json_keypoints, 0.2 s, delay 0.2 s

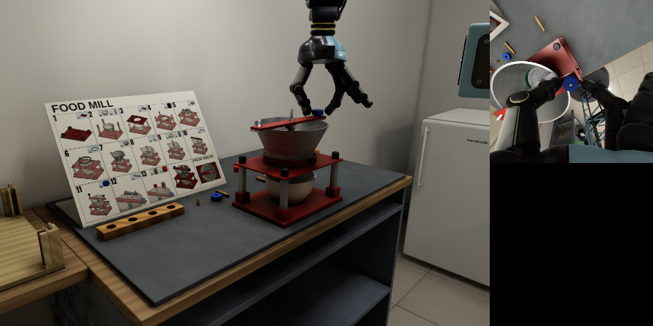R 482 -205 254, 0 -1 -100, -77 -64 0, 36, tips 0 -31 176, 30 125 157, 0 28 178, -30 122 159. Base. Camera 175 722 393, 47 -83 -29, -87 -50 0
{"arm": {"points": [482.0, -204.4, 374.4, 503.4, -187.3, 254.3, 460.8, -223.1, 254.5], "thumb": [0.0, -30.5, 176.3], "index": [30.3, 125.3, 156.5], "middle": [0.0, 28.5, 178.2], "ring": [-30.3, 122.4, 159.1]}, "base": [0.0, 0.0, 0.000]}

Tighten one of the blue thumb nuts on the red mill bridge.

{"arm": {"points": [483.0, -203.4, 374.4, 503.2, -187.3, 254.3, 463.4, -221.4, 254.5], "thumb": [0.0, -27.4, 176.3], "index": [30.3, 124.1, 156.6], "middle": [0.0, 26.5, 178.2], "ring": [-30.3, 124.3, 157.2]}}
